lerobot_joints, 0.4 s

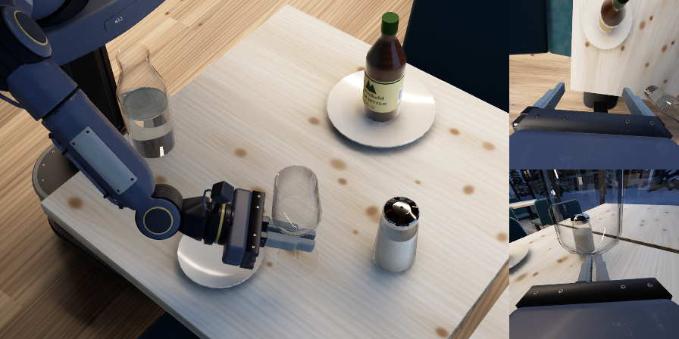R joints 32 73 14 61 86 38 34, 745 -268 837, 82 51 -26, 53 -85 0, 7. L joints -18 30 -2 85 -19 72 24, 496 132 1047, 0 0 -100, 0 -100 0, 110. Torso joints 524. Camera 1107 -783 1783, -42 47 -78, 79 61 -6
{"right_j1.pos": 31.6, "right_j2.pos": 72.6, "right_j3.pos": 14.1, "right_j4.pos": 60.8, "right_j5.pos": 85.6, "right_j6.pos": 37.6, "right_j7.pos": 34.1, "right_grip.pos": 6, "left_j1.pos": -18.2, "left_j2.pos": 30.2, "left_j3.pos": -1.9, "left_j4.pos": 84.7, "left_j5.pos": -19.2, "left_j6.pos": 72.0, "left_j7.pos": 23.6, "left_grip.pos": 100, "t1.pos": 524.1}

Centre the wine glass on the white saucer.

{"right_j1.pos": 36.1, "right_j2.pos": 66.6, "right_j3.pos": 8.7, "right_j4.pos": 68.2, "right_j5.pos": 77.2, "right_j6.pos": 50.0, "right_j7.pos": 37.0, "right_grip.pos": 0, "left_j1.pos": -18.2, "left_j2.pos": 30.2, "left_j3.pos": -1.9, "left_j4.pos": 84.6, "left_j5.pos": -19.3, "left_j6.pos": 72.0, "left_j7.pos": 23.6, "left_grip.pos": 100, "t1.pos": 524.1}
